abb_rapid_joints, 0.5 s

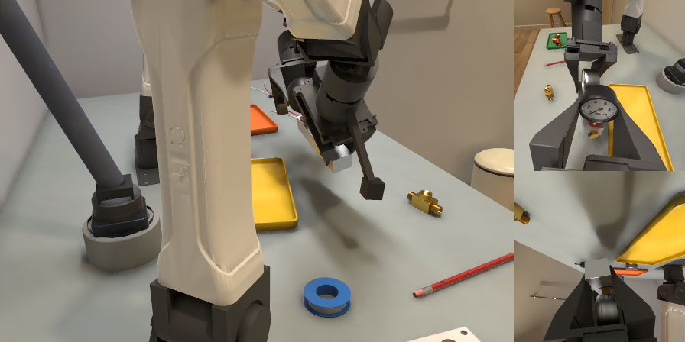R joints 45 4 119 15 66 -41, 320 21 83, 14 72 -68, -98 -1 -21, 32. L joints 7 9 116 65 29 69, 298 103 158, -18 -86 -48, -95 29 -16, 50. Camera 39 -570 351, 23 88 -41, 96 -27 -4
T_ROB_R: MoveAbsJ [45.1,3.7,119.3,15.4,66.0,-41.5], vmax, fine, tool0;
T_ROB_R: g_MoveTo 31.8;
T_ROB_L: MoveAbsJ [6.6,8.7,116.2,64.6,29.3,68.9], vmax, fine, tool0;
T_ROB_L: g_MoveTo 50.5;

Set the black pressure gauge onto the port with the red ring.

T_ROB_R: MoveAbsJ [45.0,3.7,119.0,15.0,65.4,-41.6], vmax, fine, tool0;
T_ROB_R: g_MoveTo 21.8;
T_ROB_L: MoveAbsJ [6.6,7.8,115.3,65.6,30.4,69.7], vmax, fine, tool0;
T_ROB_L: g_MoveTo 40.5;
